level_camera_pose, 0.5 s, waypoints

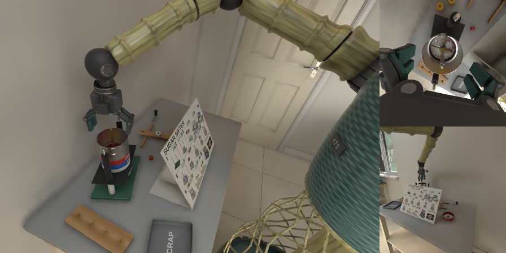R -218 448 515, -1 100 0, 100 1 2, 112. Base. Camera 720, 8 61 79, 99 -14 0
R446612379499600500600501502112 B500500500

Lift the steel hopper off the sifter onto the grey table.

R445628379499600500600501502112
